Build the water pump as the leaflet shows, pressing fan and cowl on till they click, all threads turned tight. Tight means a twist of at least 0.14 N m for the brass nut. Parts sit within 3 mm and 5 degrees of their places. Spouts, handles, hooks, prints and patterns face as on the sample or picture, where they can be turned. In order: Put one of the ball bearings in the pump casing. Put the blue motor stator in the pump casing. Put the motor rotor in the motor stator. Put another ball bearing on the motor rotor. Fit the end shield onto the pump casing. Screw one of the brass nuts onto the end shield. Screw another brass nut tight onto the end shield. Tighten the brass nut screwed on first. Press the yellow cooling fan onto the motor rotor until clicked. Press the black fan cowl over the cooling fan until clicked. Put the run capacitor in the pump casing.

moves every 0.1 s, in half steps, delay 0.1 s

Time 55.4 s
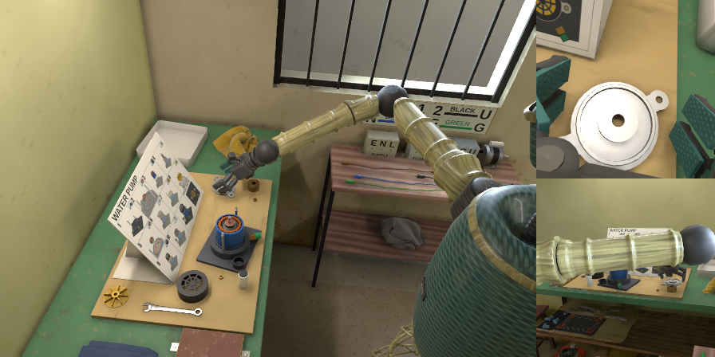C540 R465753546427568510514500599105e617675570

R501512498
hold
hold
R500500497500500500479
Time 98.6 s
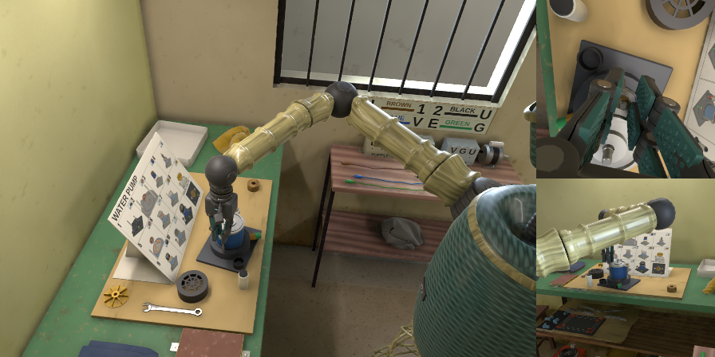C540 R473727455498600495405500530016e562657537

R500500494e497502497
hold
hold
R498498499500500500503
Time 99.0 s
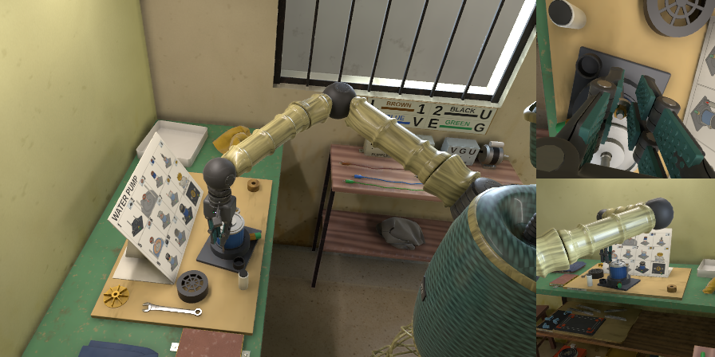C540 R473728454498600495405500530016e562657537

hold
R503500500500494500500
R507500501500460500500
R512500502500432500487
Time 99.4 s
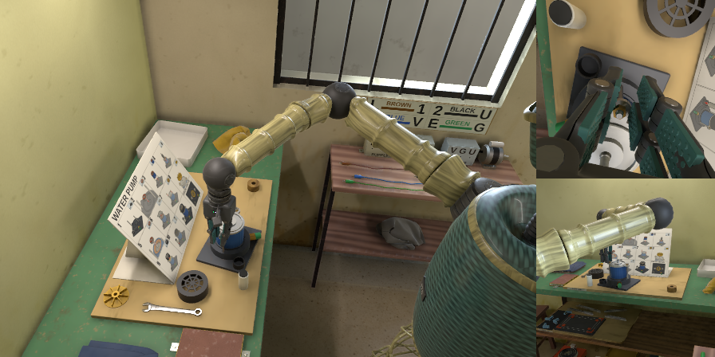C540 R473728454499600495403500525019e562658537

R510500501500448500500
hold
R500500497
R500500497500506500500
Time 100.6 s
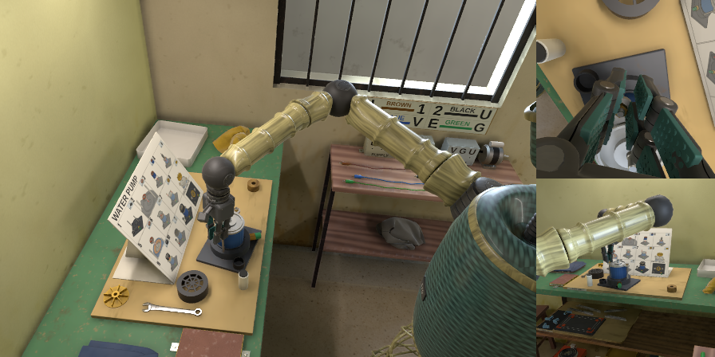C540 R471727456496600497441500581013e562654537

hold
hold
R500500500500504500510
R500500500500504500507
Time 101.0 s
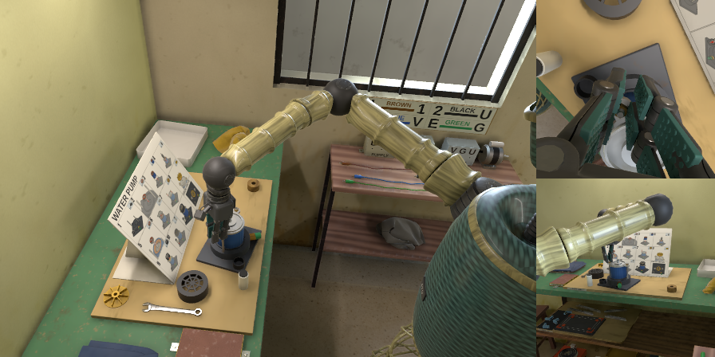C540 R471727456495600497444500583013e562654536

hold
hold
R500500500
hold
hold
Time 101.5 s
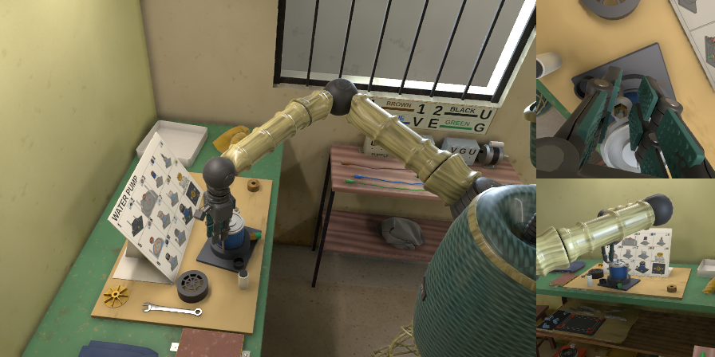C540 R471728456495600497445500584020e562654536

R500482500501498498500
R500464506501492498500
R506452521501478498500
R510452537503464497500
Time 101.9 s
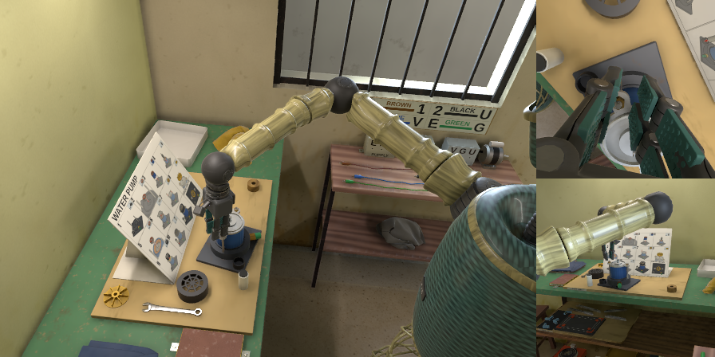C540 R471721458496600498439500579020e564651537

R514458551503456497500
R518468557503452497500
R522480561504450495500e534508531
R524490562505450497500
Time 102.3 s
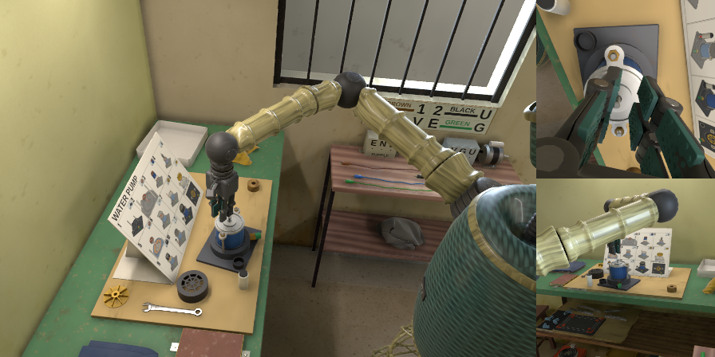C540 R475714470499600499415500552020e571651543

R524504562505450497500
R523512559504450498500
R523526556504450498500
R519534555506452500500
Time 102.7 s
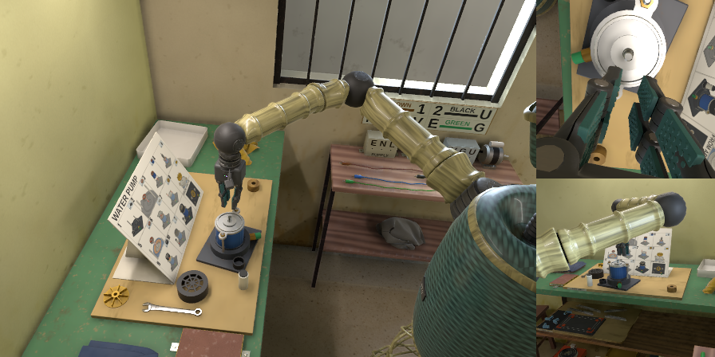C540 R481717484500600502401500517020e579654550

R512540544506460500500
R507542529506468500500
R504538514503482500500
R502528501
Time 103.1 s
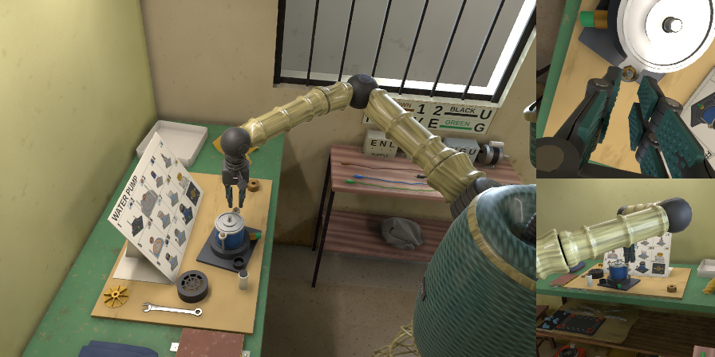C540 R483726491500600505400500493020e583657553

R501514498
hold
hold
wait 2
R498500499500494500500
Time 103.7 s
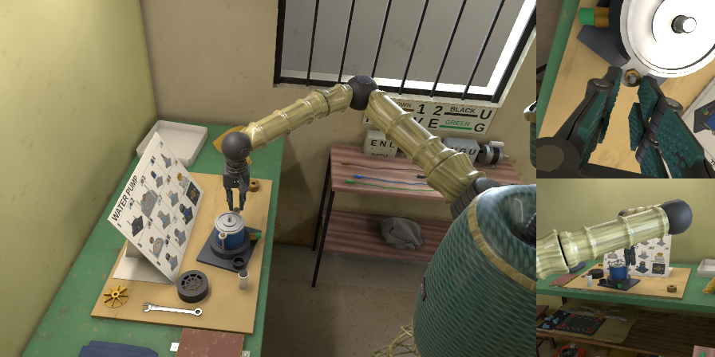C540 R483728491500600505400500493020e583658553

R498500499500490500487e497510500
hold
R501500498500498500500
hold
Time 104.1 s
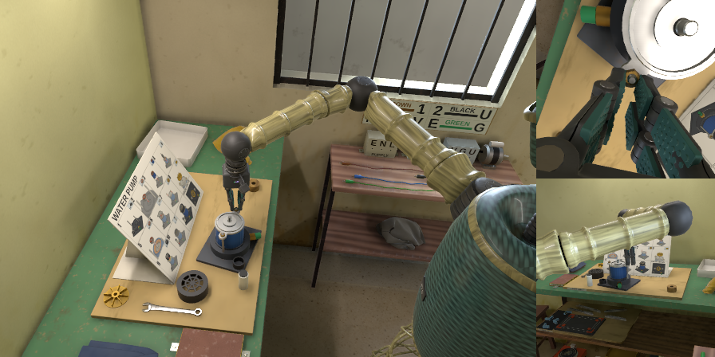C540 R483728491499600505401500488012e583659554

R501500498500504500500
R506500500500530500500
R510500498500558500500
R513500498500572500500
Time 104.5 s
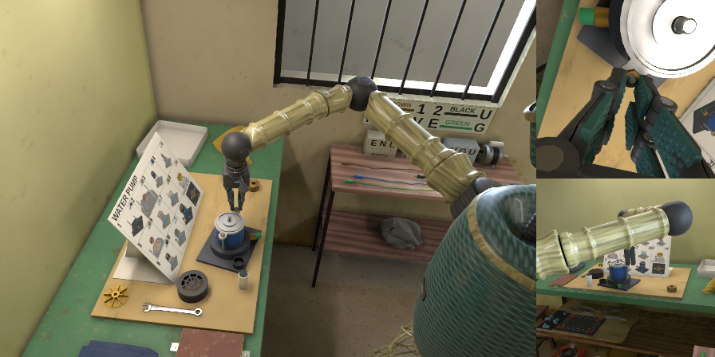C540 R483728491500600505400500503012e583658554

R512500495500574500500
R511500493501576498500e500498500
R511500493500576497500
R511500491498576499500
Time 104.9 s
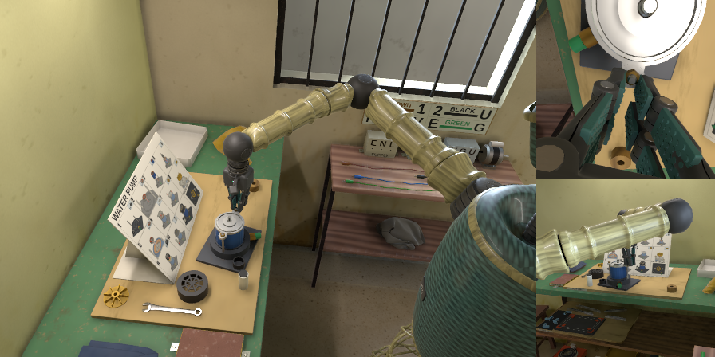C540 R486728490503600505416500555012e583657554

R509500489500572500500
R505500494500546500500
hold
hold
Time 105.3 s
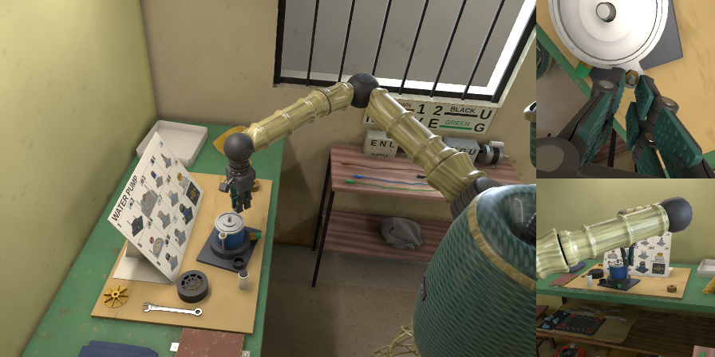C540 R487728489504600503444500583013e583656553

R501500498500502500510
R501500498500502500507
hold
hold
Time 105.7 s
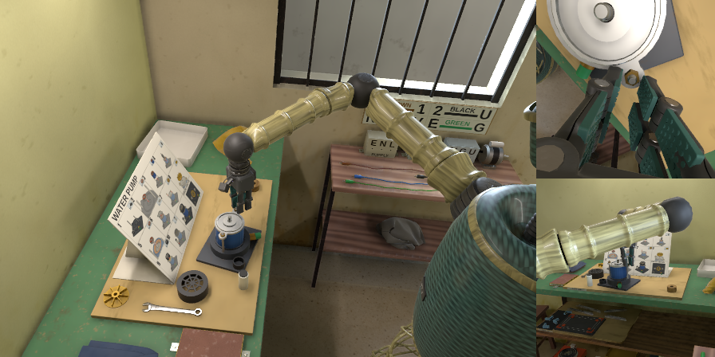C540 R487728489504600503445500583020e583656554

hold
hold
R498480499500502500500
R495460496499502502500
R487446484498504506500
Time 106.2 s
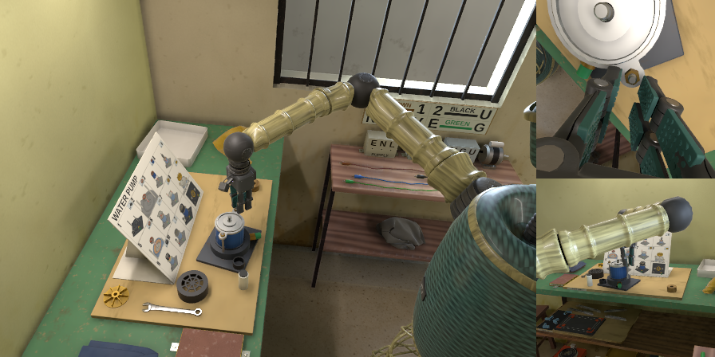C540 R487725489504600502446500584020e584654553

R475446468495508509540e492486491
R457458445491510514540e474492481
R445474425490512515540e461496472
R442488414490514518540
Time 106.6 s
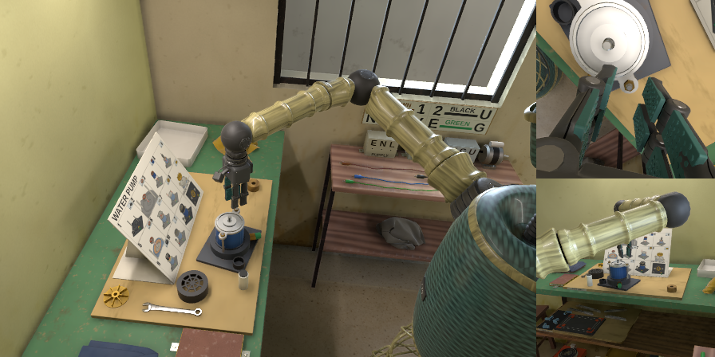C540 R480715480496600498451500587054e578652549

R443500407490514518520
R442506404493512518500
R444514405493512518500
R443518407493512518500e448512456
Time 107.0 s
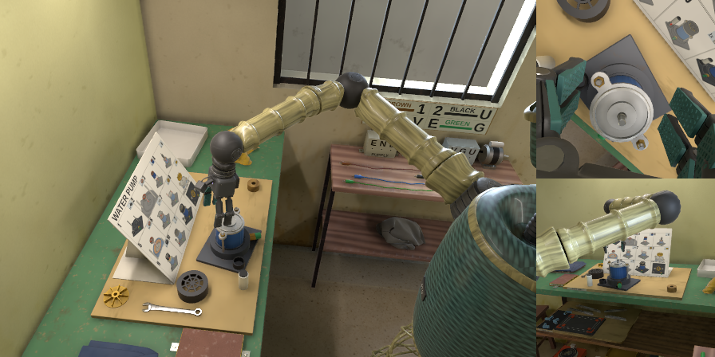C540 R467715460483598493460500592084e567651540

R444520408493512518500
R443524410493512518500
R441526408493512518500
R439528411493512518500
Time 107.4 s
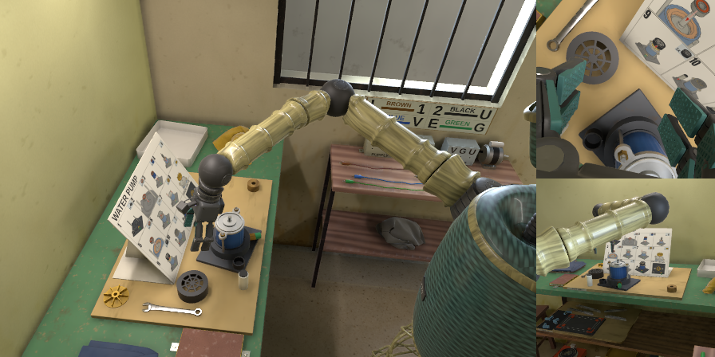C540 R453719441471595491469500595084e554653528

R438532416494512519500
R434534420495514522500e449526439
R430536422495514522500e451528435
R425538431495514522500e452526430
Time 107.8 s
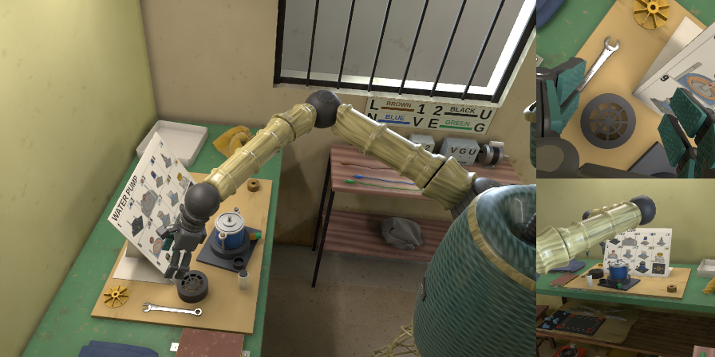C540 R439726423457590491479500598084e542658514

R420540440495514522500e454530430
R412542455496516523500e459538434
R407546471498516524500
R403544497498516524500
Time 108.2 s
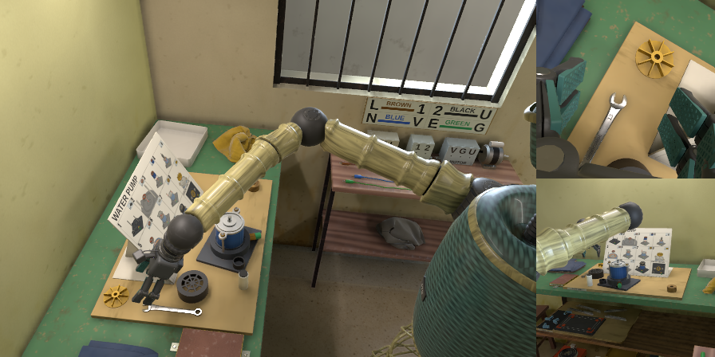C540 R420735412443582494490500600084e533665499

R407542521499516523500
R418538541500514521500
R436532548500512518500
R458528540500508513500
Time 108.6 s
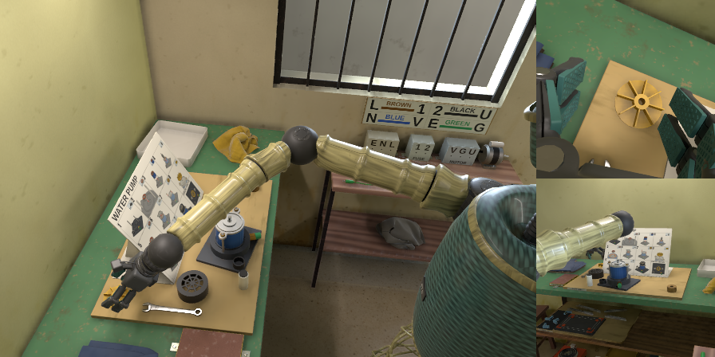C540 R401744417432573501501500600084e529673492

R478524526501504508500
R492514512500502506500
hold
R500500500
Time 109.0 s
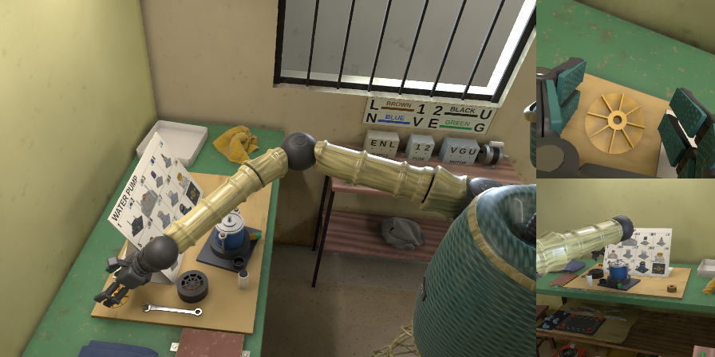C540 R397748422428569503504500600084e529676492

hold
hold
hold
R502514501
R502526501500498500500
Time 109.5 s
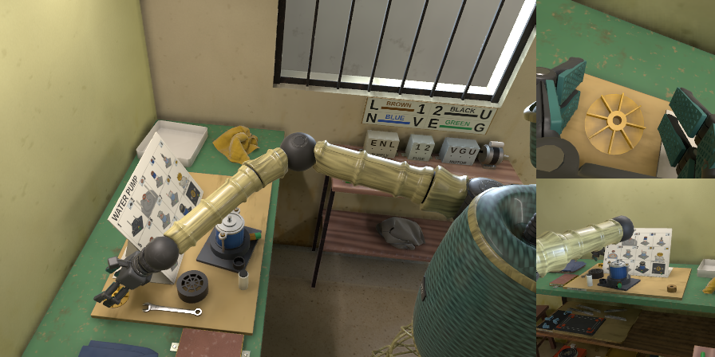C540 R397748422428569503504500600084e529677492

R502530501
R500524500500498500500
R501514498
R501506498
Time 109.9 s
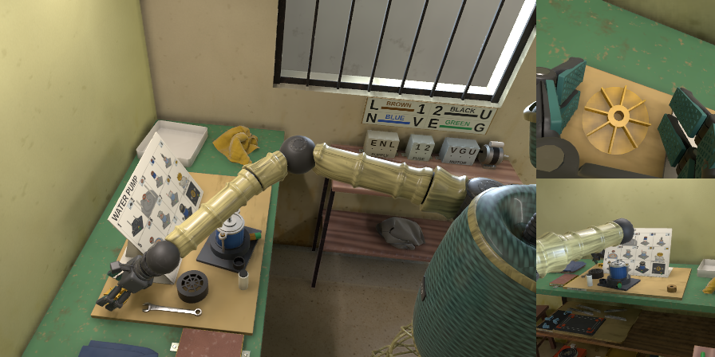C540 R397754422428569502503500600084e529680492

R500502500
R500500500500500500475
hold
hold
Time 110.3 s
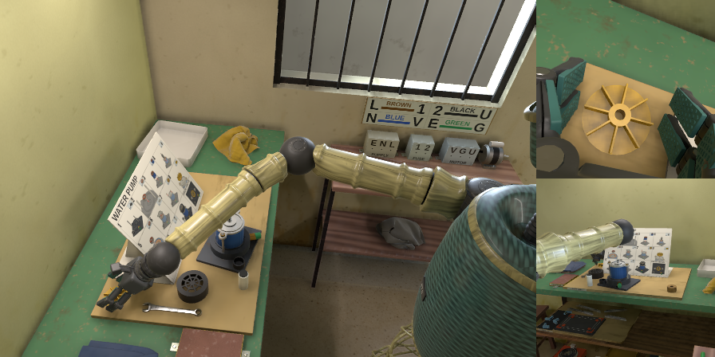C540 R397754422428569502503500600075e529680492

hold
hold
R500500500
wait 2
R507486495
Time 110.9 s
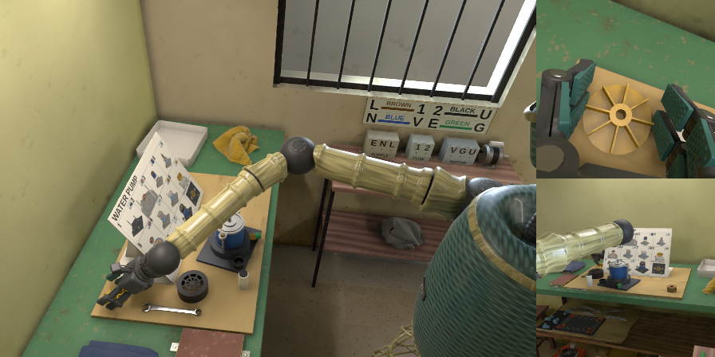C540 R397754422428569502503500600068e529680492

R517470489500502500500
R539458475500504500500
R562454466500506500500
R580452468500508500500
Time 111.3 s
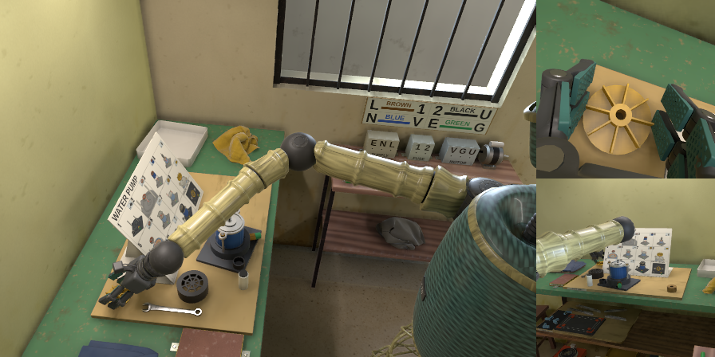C540 R403748418427569503505500600068e530674495

R586448476501508498500e515462529
R589446491501508498500
R589446510500508497500
R587446527500508497500
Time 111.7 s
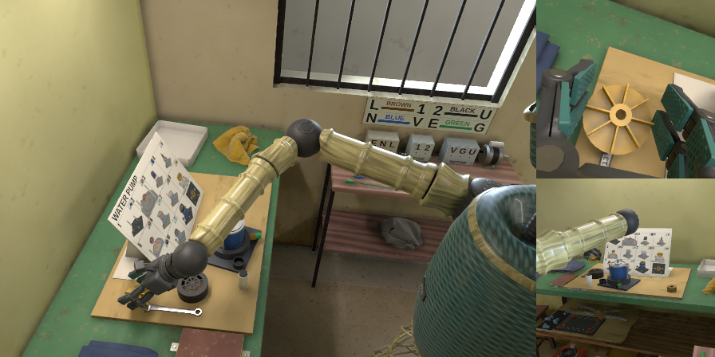C540 R422736414428569508510500599068e535665503

R583446544501510498500
R577450557501510498500
R569454567500508497500
R565458575500508497500
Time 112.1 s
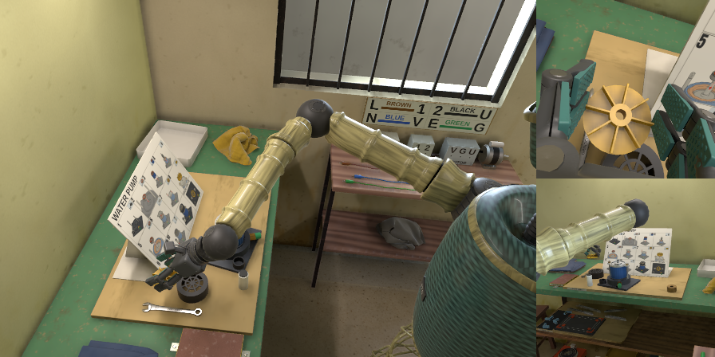C540 R440725424428569512517500599068e545656517

R562462581501508498500
R560466584501508498500e563484574
R558470586498508499500
R557474590500508500500
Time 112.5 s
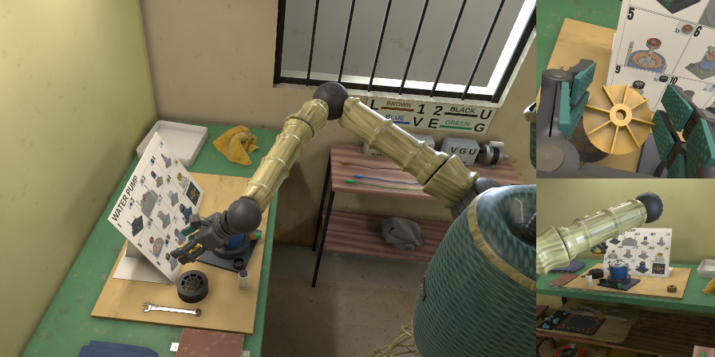C540 R454717441430569516522500598068e559652533

R556480592501506498500
R557486590501506498500
R559490589500508500500
R558500580500508500500
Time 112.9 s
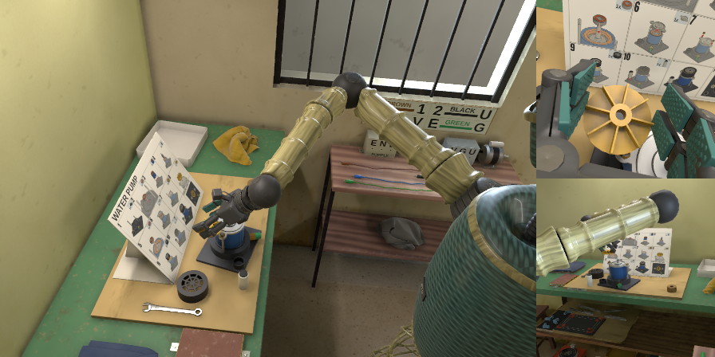C540 R467713460430569519526500597068e576651547

R552510565501506498500e564516549
R536518541501504498500
R519524521
R506516508500502500500
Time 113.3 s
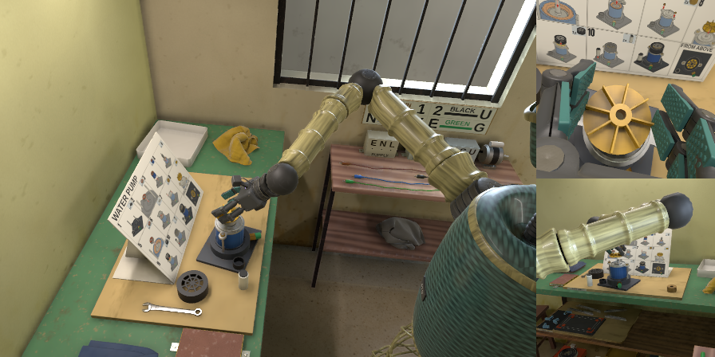C540 R476716472431569521530500596068e586654555

hold
hold
hold
R500508500
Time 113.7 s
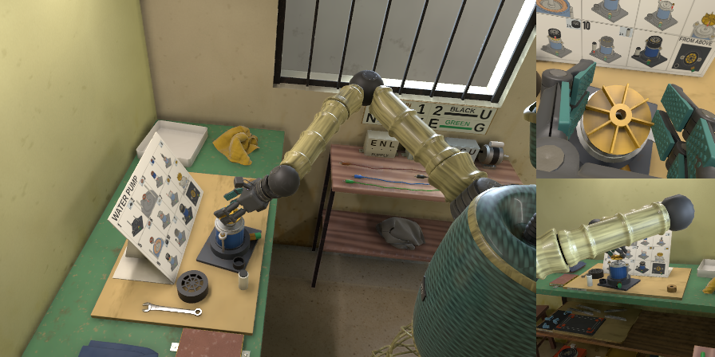C540 R477717473431569522530500595068e587654555

R499516502500502500500
R499522502
R500524500
R501516498
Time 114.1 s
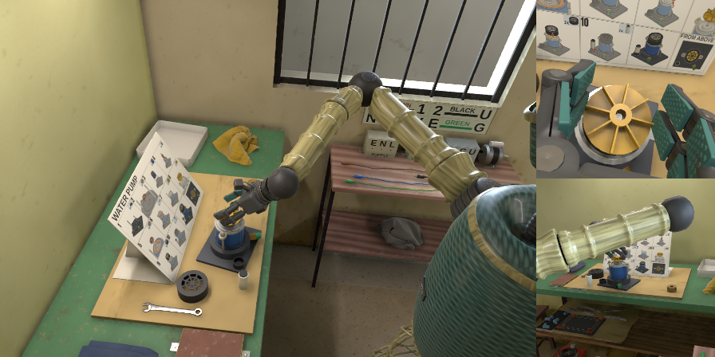C540 R477721473431569522531500595068e586656555

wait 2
R500500500
hold
R500506500
R499512502501500498500
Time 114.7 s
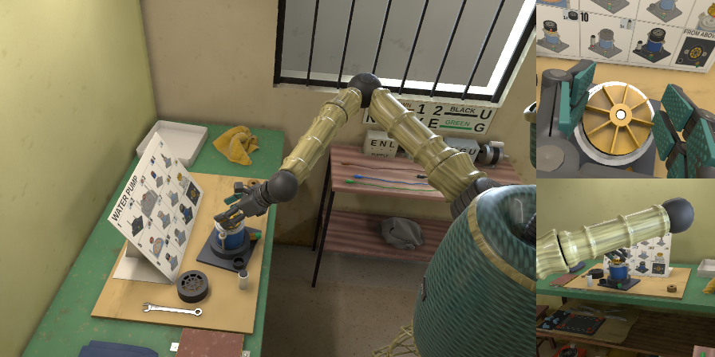C540 R477722473431569522531500595068e585657555

R497518500
R496524502
R496530502500500497500
R495534503
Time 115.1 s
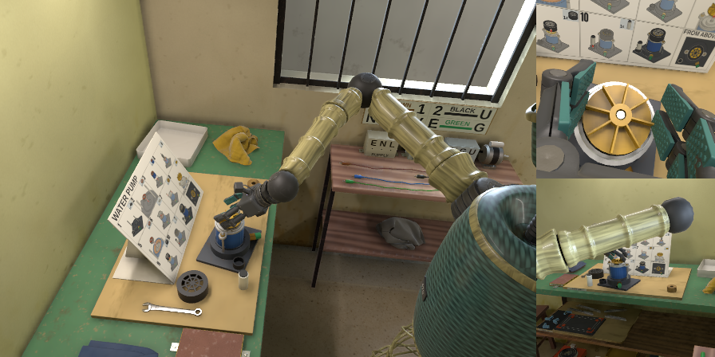C540 R477722473431569522531500595068e585657555

R495536503
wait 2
R496522502
R499510502501500498500
R500504500
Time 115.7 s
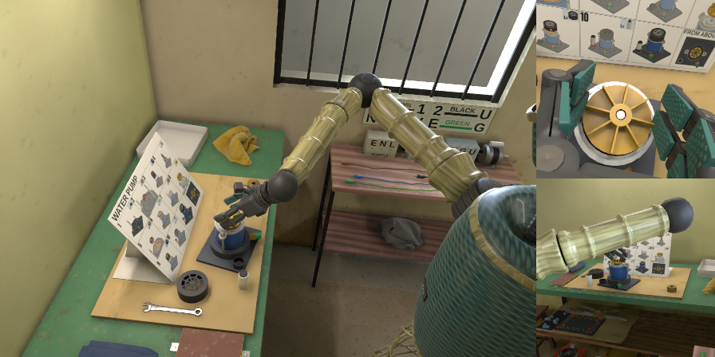C540 R477722473431569522531500595068e585656555

R500500500
R500498500
R501496498
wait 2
R503496500500500500511
hold
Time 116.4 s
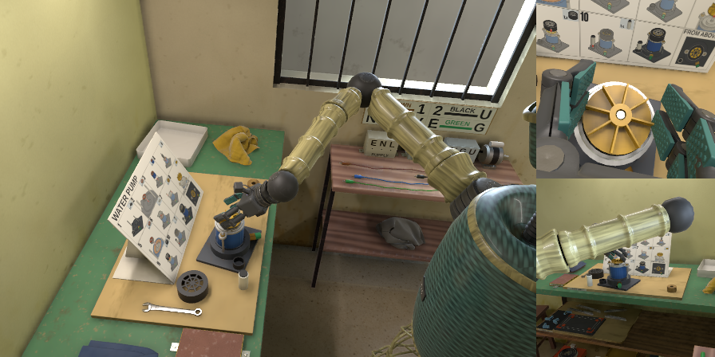C540 R477722473431569522531500595068e586656555

hold
R498500499
hold
hold
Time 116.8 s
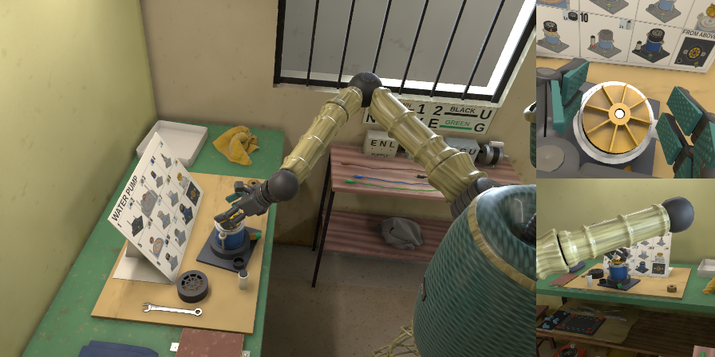C540 R477722473431569522531500595079e586656555

hold
R501484498
R497468495
R487462478502496501500
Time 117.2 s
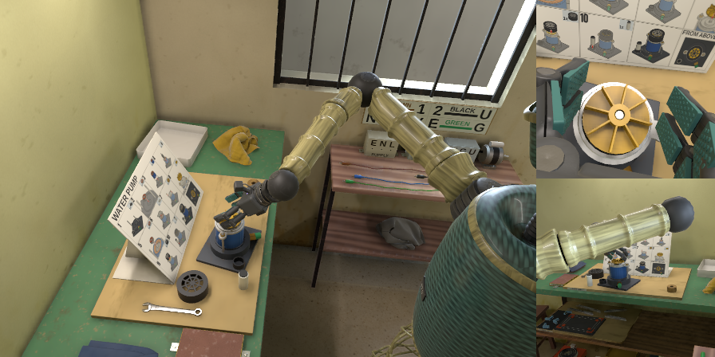C540 R477719473431569522531500595079e586654554

R472464458502492501526e471486478
R456474437500490500500
R445488422500486500500
R443508415500484500500
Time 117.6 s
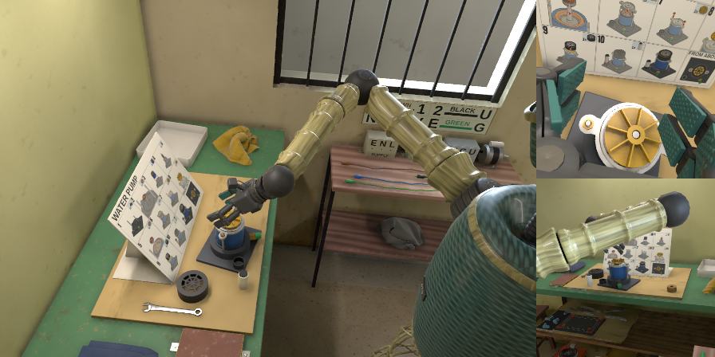C540 R469713463430569518525500597103e576651547

R449530415500484500500
R457550421500484500500
R464566428500486500500
R469574432499488502500e445548459
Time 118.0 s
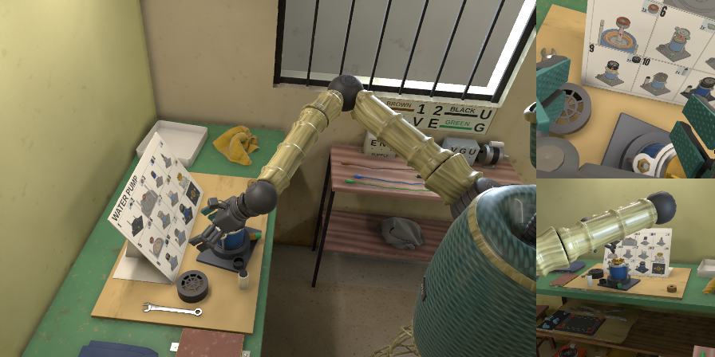C540 R458720445429569510514499599105e562654536

R473578436499490502500
R480578444499490502500
R483570452500492500500
R489554470500494500500
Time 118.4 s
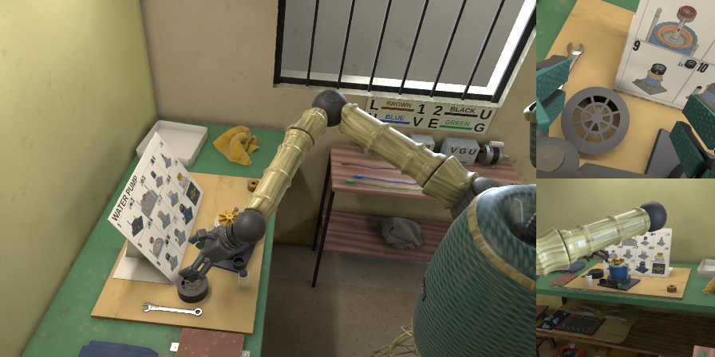C540 R452737432428569505507500600105e551664527

R496538486
R501520496
hold
hold
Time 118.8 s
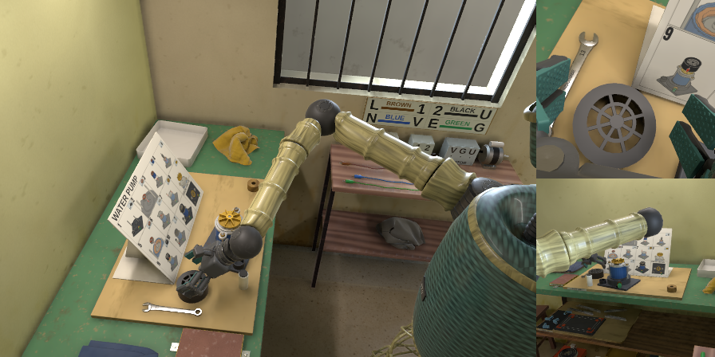C540 R451744429428569504505500600105e550667526

R500516500
R499534502
R499540502
R500532500
